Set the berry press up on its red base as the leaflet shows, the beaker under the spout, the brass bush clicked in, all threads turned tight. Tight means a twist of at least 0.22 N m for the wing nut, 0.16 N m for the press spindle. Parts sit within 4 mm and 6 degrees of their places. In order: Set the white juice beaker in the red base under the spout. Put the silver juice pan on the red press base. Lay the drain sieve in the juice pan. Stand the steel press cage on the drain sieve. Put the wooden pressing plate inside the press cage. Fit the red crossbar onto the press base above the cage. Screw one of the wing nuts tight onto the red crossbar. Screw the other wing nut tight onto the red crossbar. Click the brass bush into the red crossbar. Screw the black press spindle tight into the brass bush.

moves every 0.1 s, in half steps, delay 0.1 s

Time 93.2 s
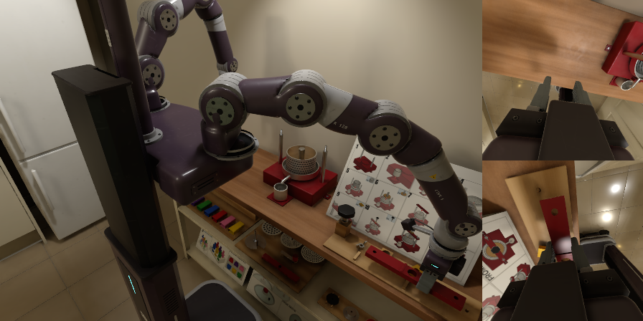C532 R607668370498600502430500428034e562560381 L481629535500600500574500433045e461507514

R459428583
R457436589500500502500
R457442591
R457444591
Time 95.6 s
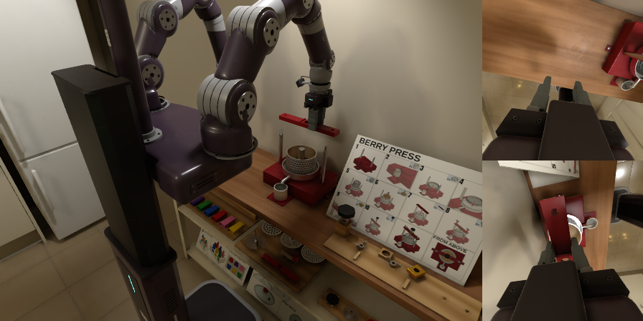C532 R557615490500600499430499429034e525511451 L480629536500600500574500433045e461507513

R479522550
R488528526
R494532510
R496528502
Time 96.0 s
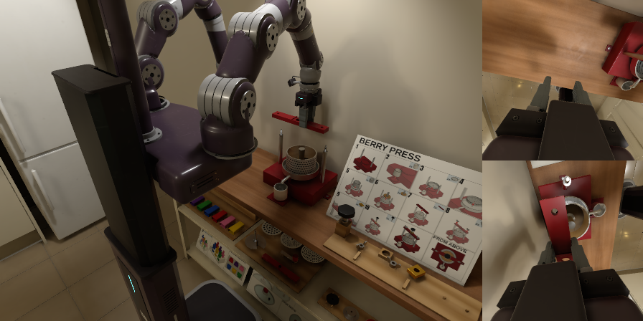C532 R552620502500600499430499429034e524517459 L480629536500600500574500433045e461507513

R498516498
hold
hold
hold
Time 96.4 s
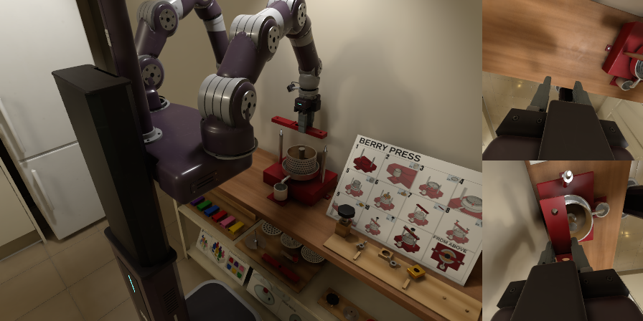C532 R552624503500600499430499429034e524520460 L480629536500600500574500433045e460507513

R500494498502500502500
hold
R502496488
R502498476
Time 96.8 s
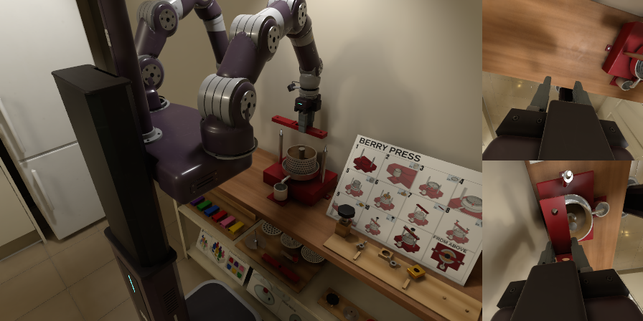C532 R552624503499600500430499429034e525520460 L480629536500600500574500433045e460507513

R504498468
R503498464
R505498464
R505498464
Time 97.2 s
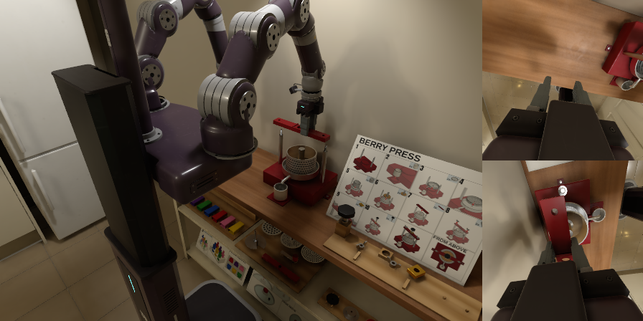C532 R553625496499600500430500429034e525518457 L480629536500600500574500433045e460507513

R506500468500502500500
R502504472
R502506484
R500510492
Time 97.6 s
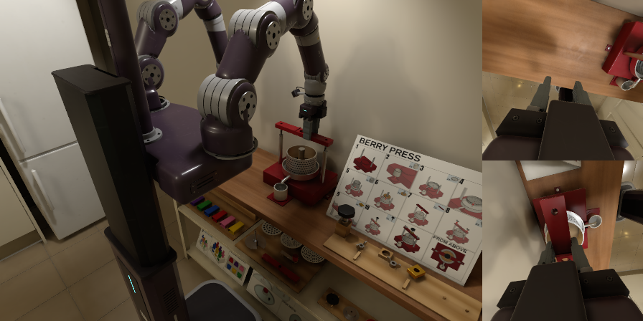C532 R555626490499600500429500429034e527516454 L480629536500600500574500433045e461507513

R498514496
R498512498
hold
R498498498
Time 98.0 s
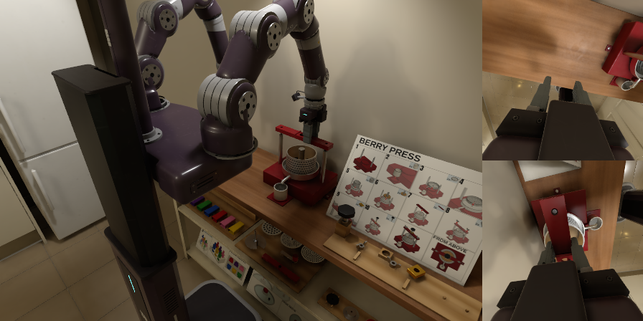C532 R555629490499600500429499430034e528518455 L480629536500600500574500433045e461507513

hold
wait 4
R500498498
hold
hold
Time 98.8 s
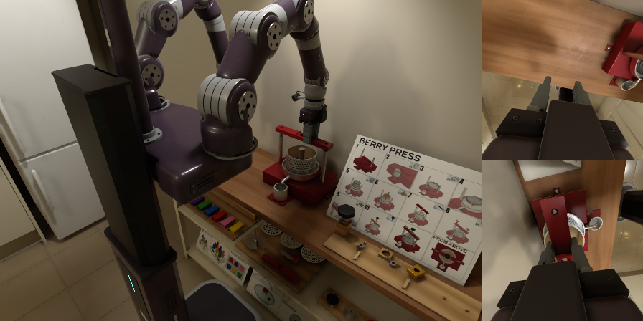C532 R555629490499600500429499430034e528519455 L480629536500600500574500433045e461507513

hold
R498504498
R498512498
R498514498
R498512498
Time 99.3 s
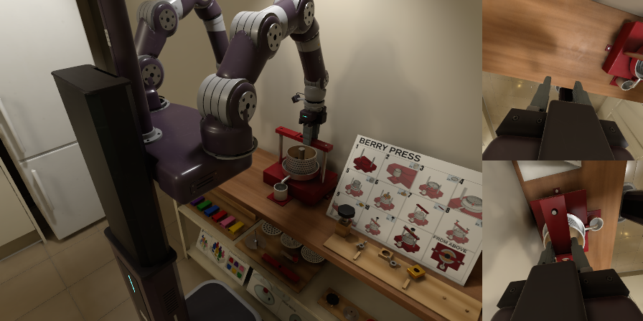C532 R555631490499600500429499429034e528520455 L480629536500600500574500433045e461507513

R498506498
hold
hold
R500500498500500500516
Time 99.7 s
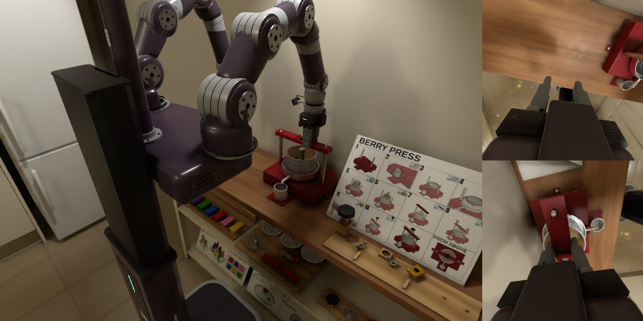C532 R555633490499600500429499429034e529521456 L480629536500600500574500433045e461507513

hold
hold
hold
hold
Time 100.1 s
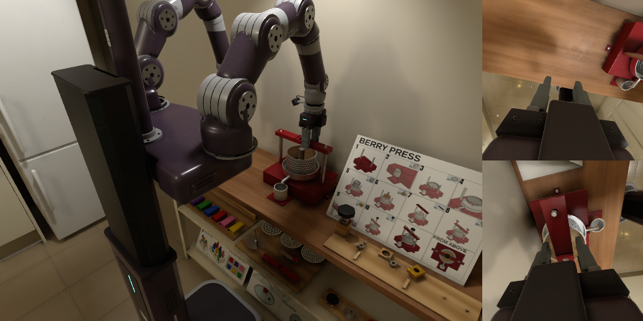C532 R555633490499600500429499429050e529522456 L480629536500600500574500433045e461507514

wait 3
R498482498
R498464496
R502450490
R506446478
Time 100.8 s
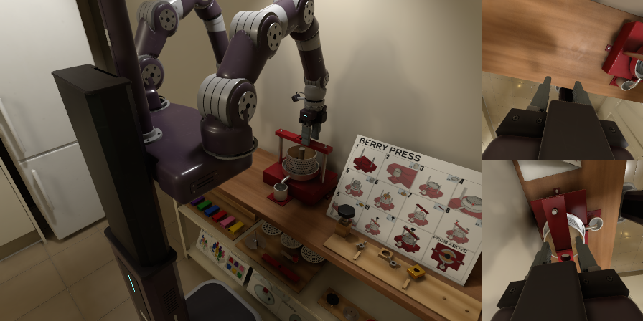C532 R555628489499600500429500429050e528519455 L480629536500600500574500433045e461507513

R515458450
R525476422498500500503
R535498397
R538516383498500500505
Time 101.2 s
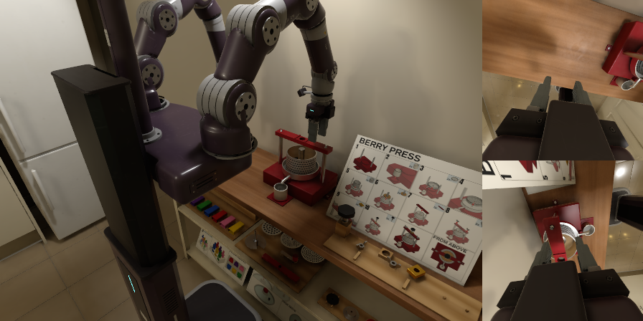C532 R559621477500600500429500429050e528511447 L480629536500600500574500433045e461507514

R540528379500504500500
R538536379500508500506
R536544383498514500500
R536550385498518498500
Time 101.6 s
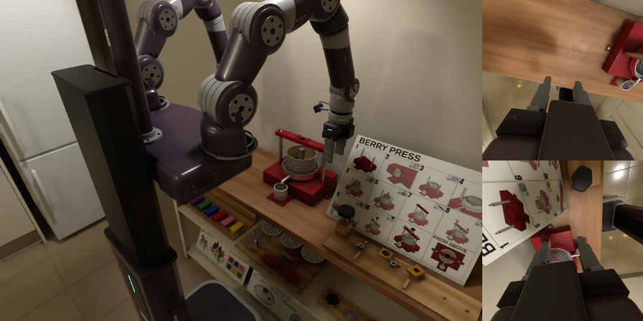C532 R567628453499600501426500432056e537510435 L480629536500600500574500433045e461507514

R534554387498520498500
R534558389498522498500
R532564394498524500500
R531574398498524498500
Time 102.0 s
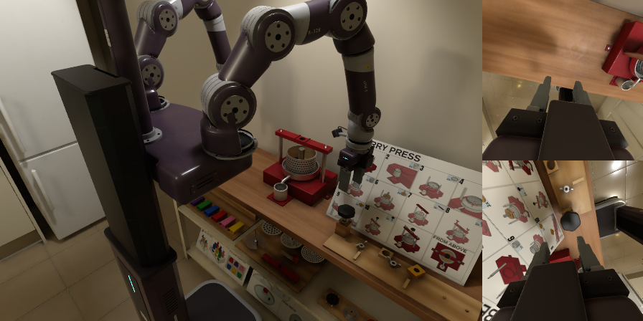C532 R575640430499600501417499444056e547518423 L480629536500600500574500433045e461507514

R527586412498522498500
R521596428500520498500
R511596452500516498500
R504586474498512498500
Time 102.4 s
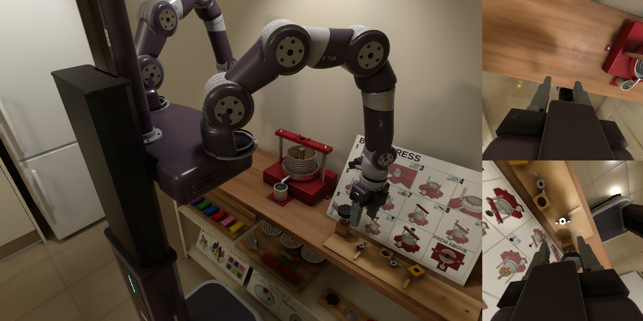C532 R581659412498600502409499458056e557534410 L480629535500600500574500433045e461507514

R500564490498508498500
R498544496
R498520500
R498504500
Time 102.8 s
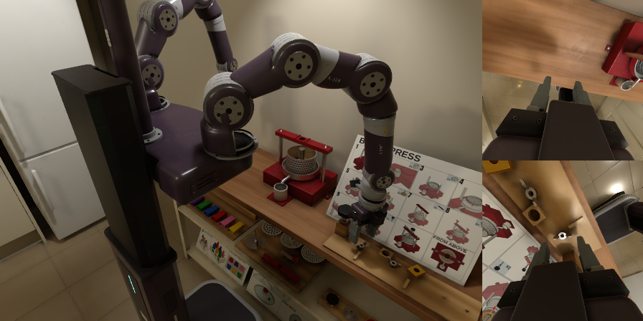C532 R581671410498600501407499462056e560548408 L481629536500600500574500433045e461507514

hold
hold
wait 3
R496498502
hold
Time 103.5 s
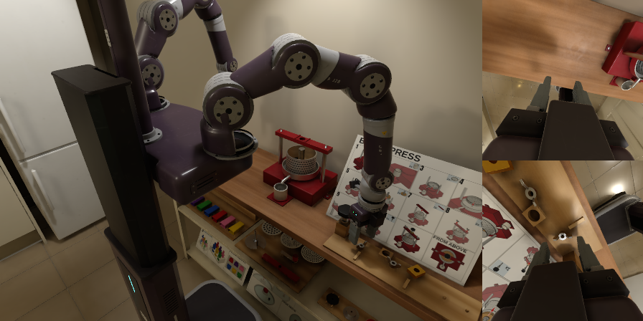C532 R581672410499600501407499462056e560548408 L480629535500600500574500433045e461507514

hold
hold
R498514498500500498500
R498528496
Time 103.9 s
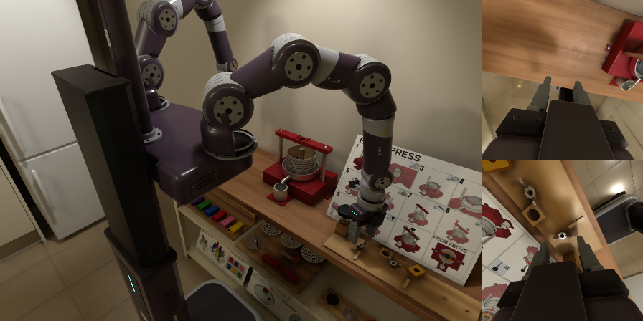C532 R581672411499600501407500462056e560548408 L480629535500600500574500433045e461507514

R498534496
R498528498
R498516500
R498504500
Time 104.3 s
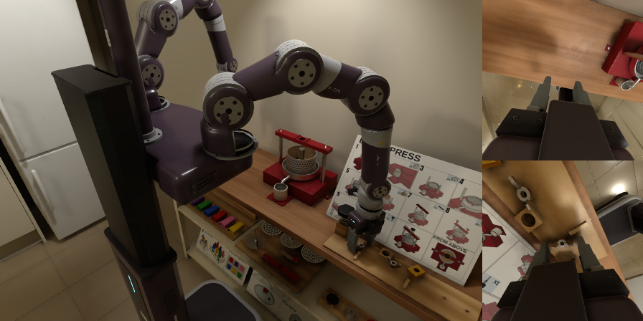C532 R581679410499600501407500462056e560555408 L481629535500600500574500433045e461507514

hold
R498498500500500498476
hold
hold
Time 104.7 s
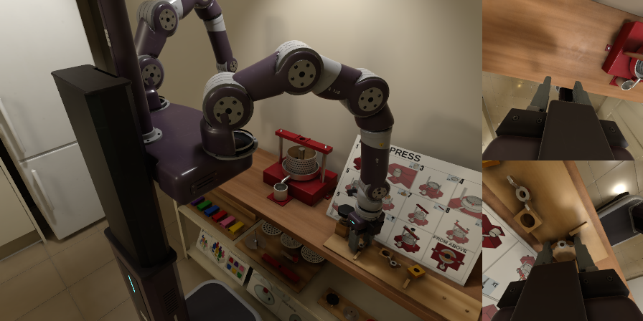C532 R581679410500600501407500462041e560556408 L480629535500600500574500433045e461507514

hold
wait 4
R498480500
R498462500500498500500
R496438500500492502500
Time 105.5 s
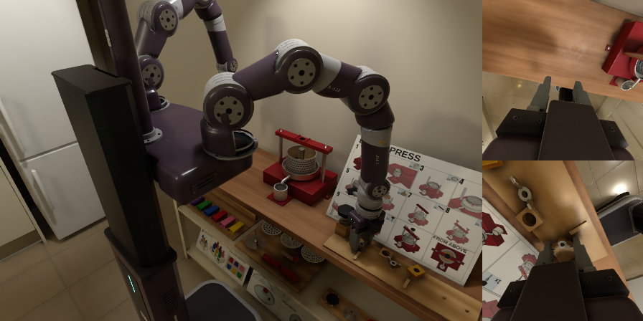C532 R581677410501600501407501462040e560554408 L481629535500600500574500433045e461507514

R496420502498484502500
R494402510498470500500
R490394522500456500500
R479400544500444502500
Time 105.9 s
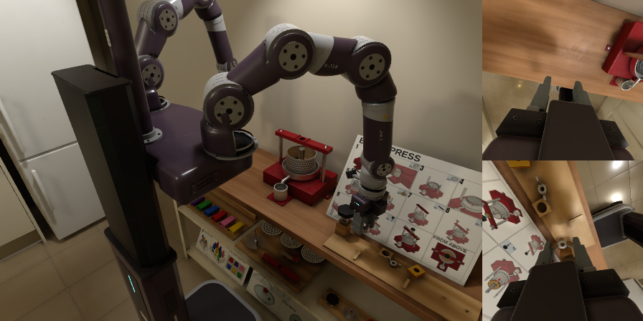C532 R581659412501600500415501447040e558539409 L480629535500600500574500433045e461507514

R469414564500438502500
R461426581500432502500
R457436589500426502500
R455444593500422502500
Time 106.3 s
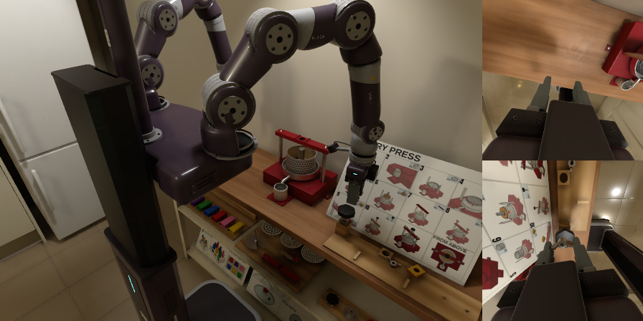C532 R574642426501600500448500414040e550522417 L480629536500600500574500433045e461507514

R453448595500420502500
R451450595500418500500
R449450595500416502500
R451450597502414502500
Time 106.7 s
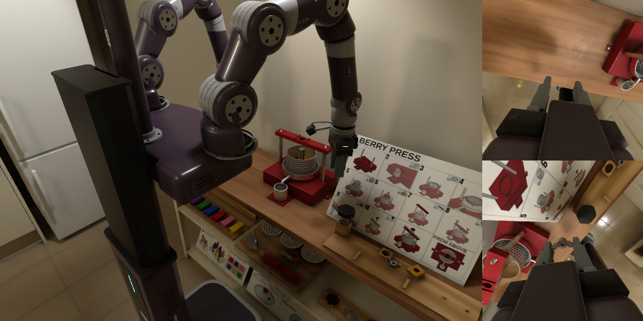C532 R565631445501600499505499400040e539512430 L480629536500600500574500433045e461507514

R451454597502414502500
R451456597500414502500
R449456597500416502500
R449456597502418500500
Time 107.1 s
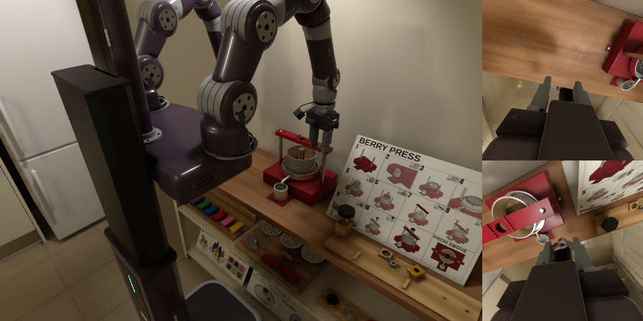C532 R555621466501600499563499422040e528506439 L480629536500600500574500433045e461507513

R449458597502420500500
R447460597500422502500
R447464599500424502500
R447470599502428502500
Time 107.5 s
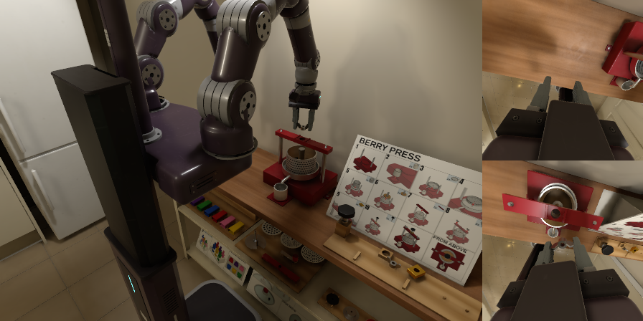C532 R544613486500600499595499469040e519504447 L480629536500600500574500433045e461507513

R447476599502434500500
R451488593502444500500
R457504579502456500500
R469522552502468500500
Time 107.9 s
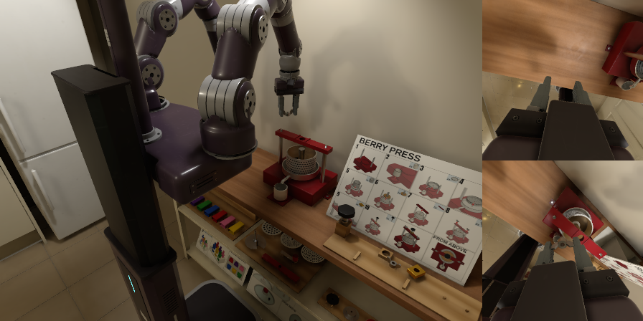C532 R534609506500600499599500513040e512507457 L480629536500600500574500433045e461507513

R480534528502480500500
R492536512502490502500
R498532502
R500520498
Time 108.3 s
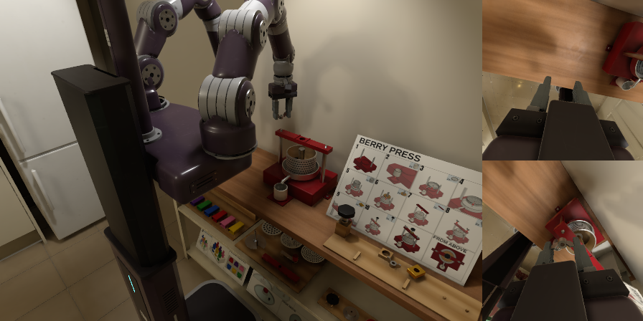C532 R531616513500600500597500526040e511514463 L480629536500600500574500433045e461507513

hold
hold
hold
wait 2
R502498496
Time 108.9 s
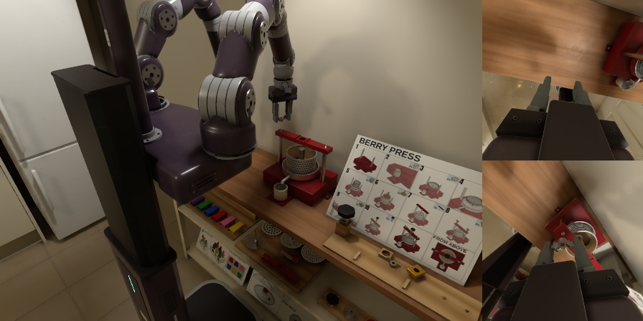C532 R531618513500600500597500526040e511516463 L480629536500600500574500433045e461507513

R502498494
hold
hold
hold
R500508498
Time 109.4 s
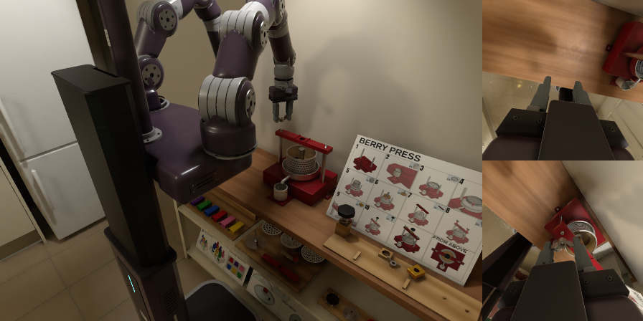C532 R531618512500600500597500526040e512516463 L480629536500600500574500433045e461507513

R500520496498500500500
R500526496
R498526498
R498524498
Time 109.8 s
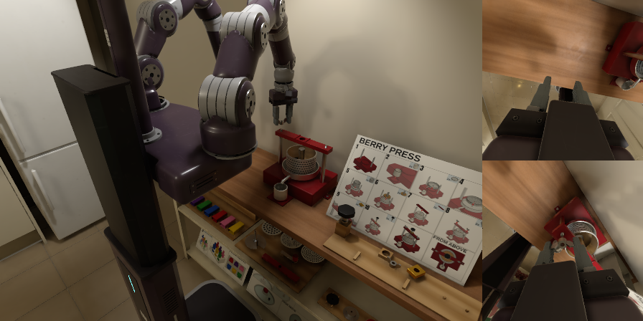C532 R531621512500600499597501526040e512518465 L480629536500600500574500433045e461507513

R500520498
R500516498
R500514496
R500508496
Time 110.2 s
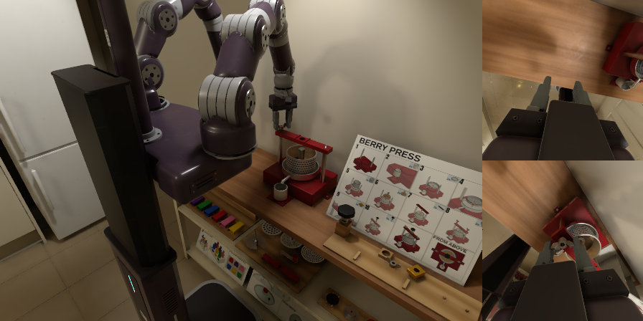C532 R531626512500600499597501526040e513522466 L480629536500600500574500433045e461507513

hold
hold
R498500496500546500500
R496500496500592500500
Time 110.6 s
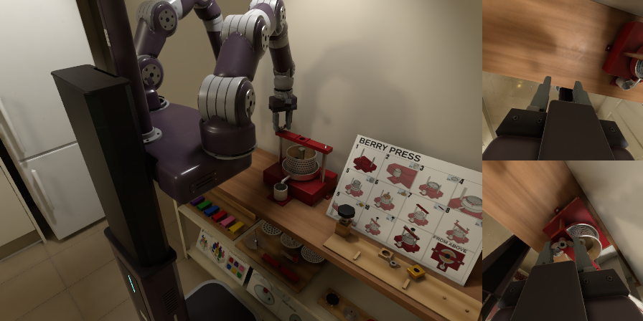C532 R531627512499600499597501526040e513522466 L480629536500600500574500433045e461507514

R494500498502610500500
R494500498502604502500
R496500498500566502500
R498500498500524502515
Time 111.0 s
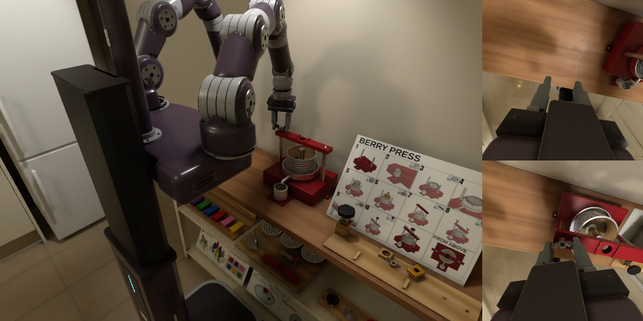C532 R530627512500600500590500456040e512522466 L480629536500600500574500433045e461507514

hold
hold
R500498496500500500500
hold
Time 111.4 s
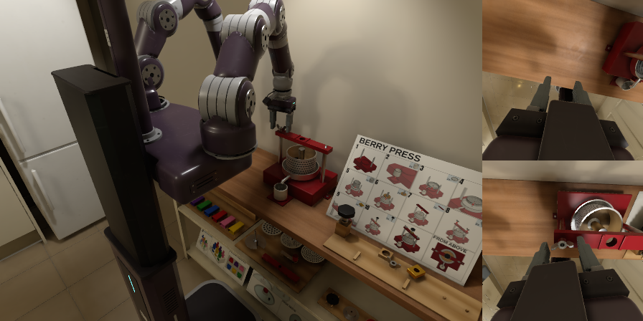C532 R530628512499600500585501447055e512522466 L480629536500600500574500433045e461507513

R500498498
R500496500
R502488502500498498500
R504482504500496498500
R504484502
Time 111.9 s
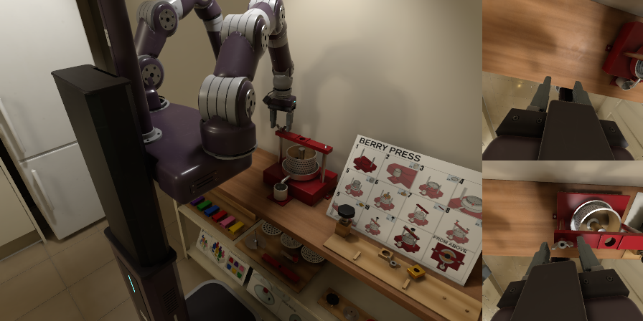C532 R531626513500600500585500447055e512522466 L480629536500600500574500433045e461507513

hold
hold
hold
R492500486500498500500
R484500474500496500500
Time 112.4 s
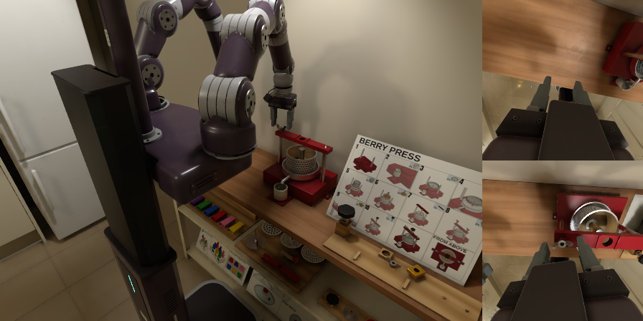C532 R531625513500600500585500448055e512521466 L480629536500600500574500433045e461507513

R470500474
R460498483500498500486
R462498497500496500500
R470500508
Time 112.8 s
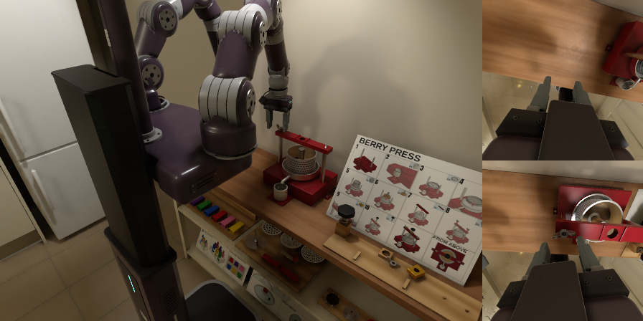C532 R525625509500600500587500450054e509518464 L480629536500600500574500433045e461507513

R476500526500498500500
R481498540500498500500
R497498548502496500500
R517498548
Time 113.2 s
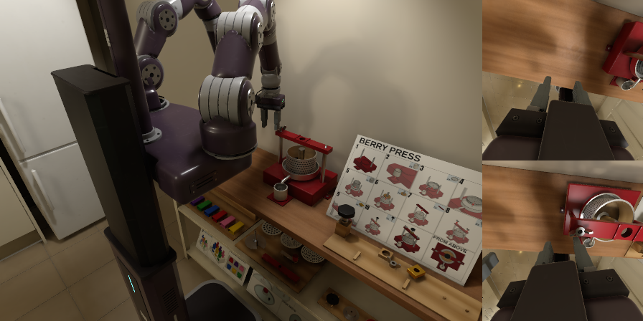C532 R520625515500600500588499452041e506520467 L480629536500600500574500433045e461507514

R537498537502496502500
R546500521
R546500493500498500500
R535500465500498498500
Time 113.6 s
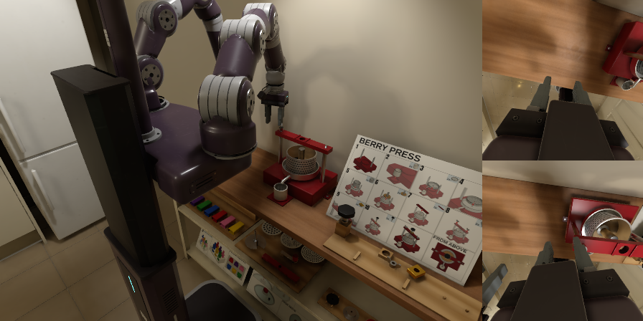C532 R526625523499600500589501454041e509526470 L480629536500600500574500433045e461507513

R513498448502496498500
R491498440
R469498444500496500500
R455498457498496500500
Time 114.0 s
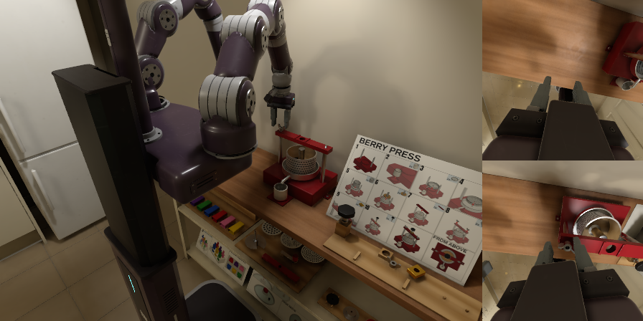C532 R530626515500600501590501456041e511521466 L480629536500600500574500433045e460507513

R452498489
R456498519498498500500
R477498542
R501498554500496502500
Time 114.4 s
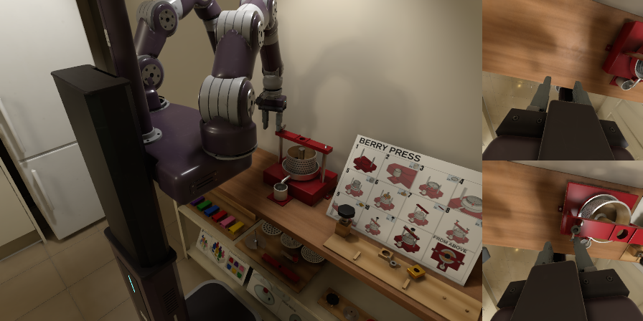C532 R521626511500600500591500458042e506518466 L480629535500600500574500433045e461507513

R521500552
R535500543502496500500
R544500515
R548498487502498500500
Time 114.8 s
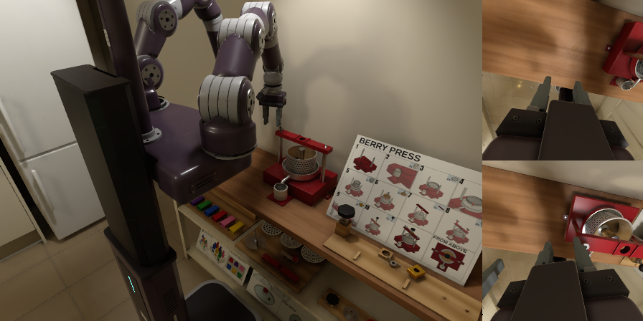C532 R524626522500600499591500460041e508526471 L480629536500600500574500433045e461507513

R531498462502496500500
R509498444502496498500
R487498438500496498500
R469498442
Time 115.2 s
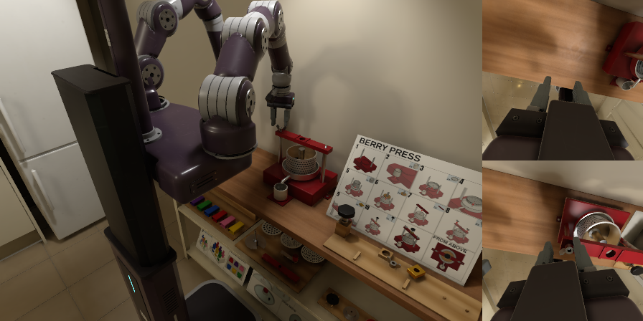C532 R530626517500600501592500462041e512523467 L480629536500600500574500433045e460507513

R456498467500498500500
R450498497500498500500
R462500527498496500500
R481500546
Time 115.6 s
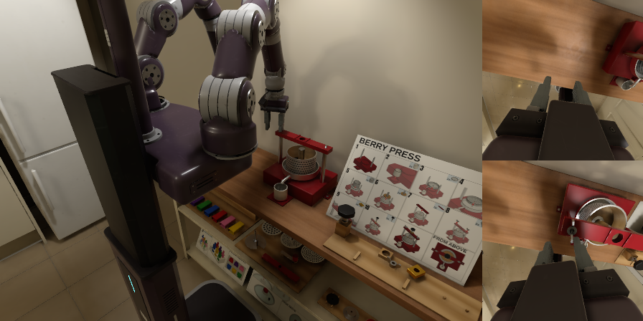C532 R522626510500600501593500463042e507518465 L480629535500600500574500433045e461507513

R503498556500498502500
R521498552502496502500
R538500533
R548500507502496500500
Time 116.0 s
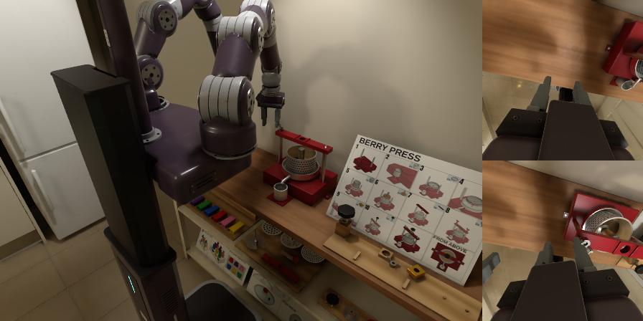C532 R522626520500600500594500466041e507524470 L480629536500600500574500433045e461507513

R542498479
R525498456502498498500
R505498442500498498500
R485498440500496500500
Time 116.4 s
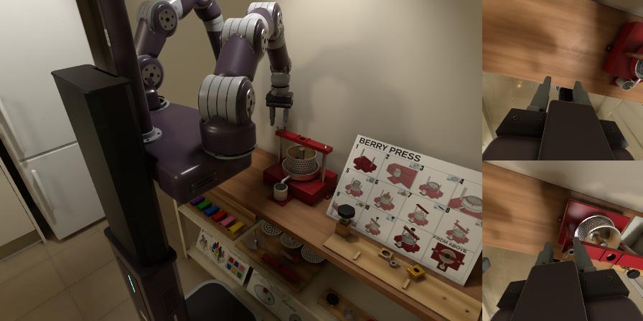C532 R530626518500600501594500467041e511524468 L480629536500600500574500433045e460507513

R465498451500496500500
R456498473
R456498505498498500500
R464498531498498500500
